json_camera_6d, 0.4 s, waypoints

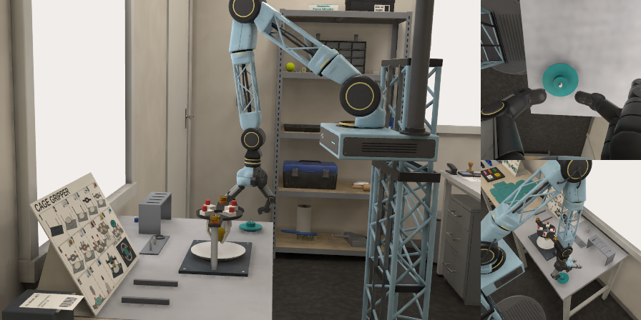R 39 195 2059, -3 99 15, -100 -4 4, 48, tips 0 -37 158, 30 124 157, 0 35 160, -30 124 157. Base. Camera 574, 3 -99 -15
{"arm": {"position": [0.039, 0.195, 2.059], "rotation": [-0.044, 0.153, -0.987, -0.999, -0.039, 0.038], "gripper": 0.048, "thumb": [0.000, -0.037, 0.158], "index": [0.030, 0.124, 0.157], "middle": [0.000, 0.035, 0.160], "ring": [-0.030, 0.124, 0.157]}, "base": [0.000, 0.000, 0.000]}

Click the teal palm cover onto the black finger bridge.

{"arm": {"position": [0.038, 0.215, 2.062], "rotation": [-0.044, 0.153, -0.987, -0.999, -0.039, 0.038], "gripper": 0.039, "thumb": [0.000, -0.033, 0.158], "index": [0.030, 0.121, 0.160], "middle": [0.000, 0.027, 0.158], "ring": [-0.030, 0.120, 0.160]}, "base": [0.000, 0.000, 0.000]}
